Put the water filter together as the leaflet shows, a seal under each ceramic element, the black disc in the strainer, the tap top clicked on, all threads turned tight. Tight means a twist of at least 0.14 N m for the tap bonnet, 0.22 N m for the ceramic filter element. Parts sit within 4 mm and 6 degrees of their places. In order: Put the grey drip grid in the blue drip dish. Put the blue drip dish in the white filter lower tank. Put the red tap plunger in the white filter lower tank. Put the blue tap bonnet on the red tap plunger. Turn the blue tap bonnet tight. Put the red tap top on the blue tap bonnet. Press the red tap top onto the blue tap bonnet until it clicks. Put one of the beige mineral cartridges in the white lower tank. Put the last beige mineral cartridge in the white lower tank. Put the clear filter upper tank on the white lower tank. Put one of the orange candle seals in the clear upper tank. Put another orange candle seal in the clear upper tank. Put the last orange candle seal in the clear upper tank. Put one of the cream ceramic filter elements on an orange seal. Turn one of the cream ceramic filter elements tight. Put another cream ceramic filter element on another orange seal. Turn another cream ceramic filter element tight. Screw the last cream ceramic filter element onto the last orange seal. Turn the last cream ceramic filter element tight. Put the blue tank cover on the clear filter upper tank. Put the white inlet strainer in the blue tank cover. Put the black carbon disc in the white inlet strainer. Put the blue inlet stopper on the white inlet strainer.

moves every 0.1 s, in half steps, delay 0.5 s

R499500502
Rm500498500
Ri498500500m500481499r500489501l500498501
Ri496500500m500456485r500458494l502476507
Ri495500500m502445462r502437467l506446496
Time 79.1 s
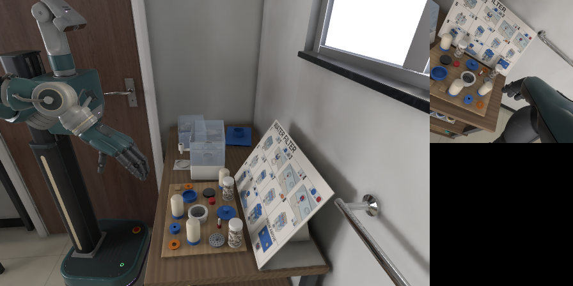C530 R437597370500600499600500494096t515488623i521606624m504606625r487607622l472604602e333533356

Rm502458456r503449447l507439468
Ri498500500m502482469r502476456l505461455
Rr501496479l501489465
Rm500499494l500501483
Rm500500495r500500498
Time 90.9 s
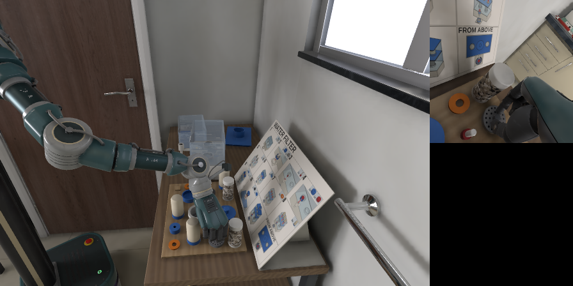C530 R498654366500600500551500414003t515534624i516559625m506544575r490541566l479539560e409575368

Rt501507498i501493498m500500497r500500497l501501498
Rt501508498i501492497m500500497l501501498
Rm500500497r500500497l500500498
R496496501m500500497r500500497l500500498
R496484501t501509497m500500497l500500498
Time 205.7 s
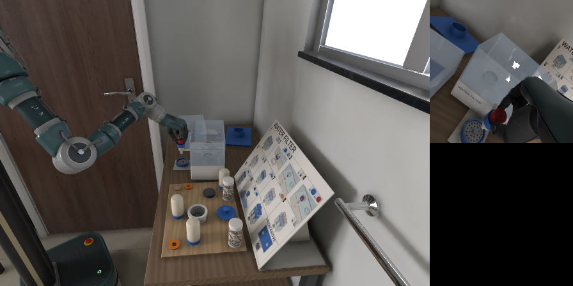C530 R459630472512599504599488511008t515531624i515563625m507545562r490543556l478542551e393600393

R498498501i503481494
Rt505519495i503482494
Rt505519495i503483494
Rt504518495
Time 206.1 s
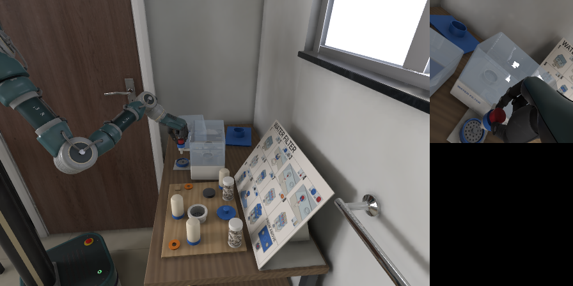C530 R460630472511599503599489511009t513530624i515563625m507545562r490543556l478542551e394600394

hold
hold
Ri502484495
R498498499
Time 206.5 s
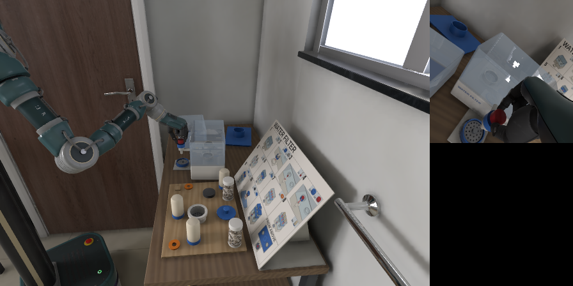C530 R460630472511599503599489511009t515529624i516563625m507545562r490543556l478542551e394600394

hold
R499496502
R498494501
R498494501
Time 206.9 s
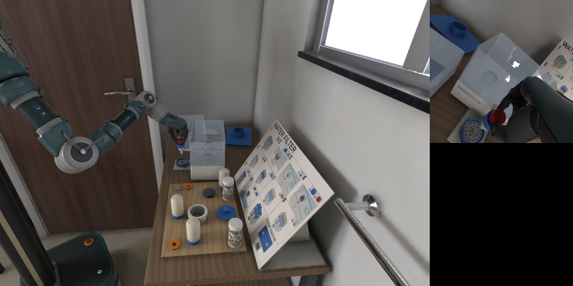C530 R460630472511599503599489511009t516529624i515563625m507545562r490543556l478542551e394600394

R498500499
hold
Rt501517494
hold
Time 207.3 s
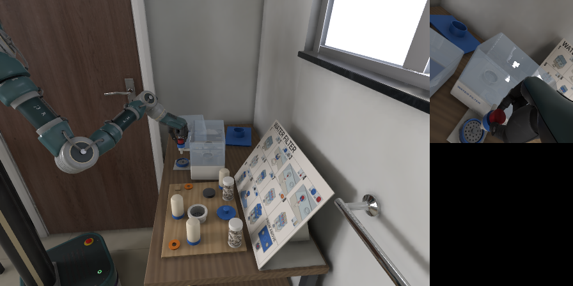C530 R460629472511599502599489511010t516529624i515563625m507545562r490543556l478542551e394600394

hold
hold
R498498501
R498496501
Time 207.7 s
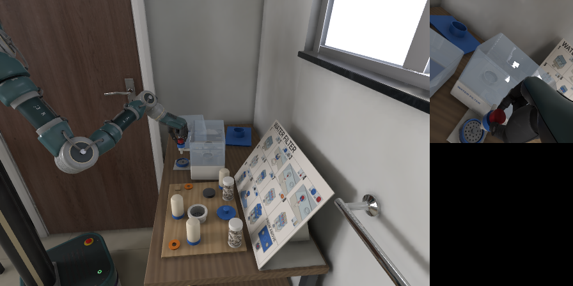C530 R460629472511599503599489511009t516529624i515563625m507545562r490543556l478542551e394600394

R498494501
hold
R498494501
R498492501
R498492501
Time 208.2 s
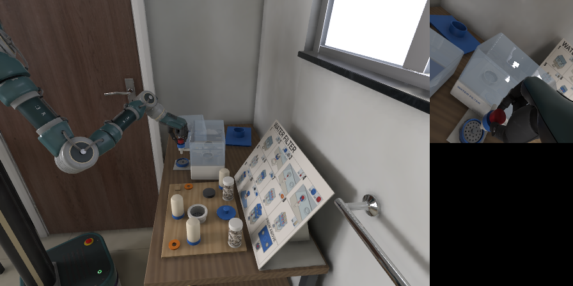C530 R460629472511599503599489511009t516529624i515563625m507545562r490543556l478542551e394600394

R498494499
R498494499
R498498501
hold
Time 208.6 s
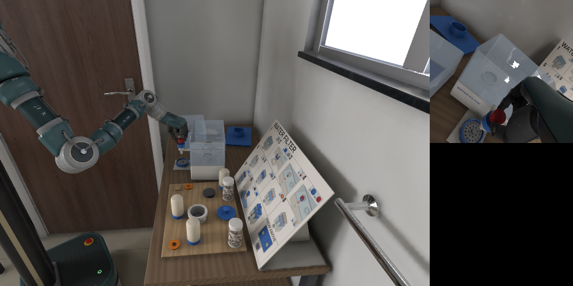C530 R460628472511599503599489511009t516529624i515563625m507545562r490543556l478542551e394600394

Rt500517495i503483494
hold
hold
hold
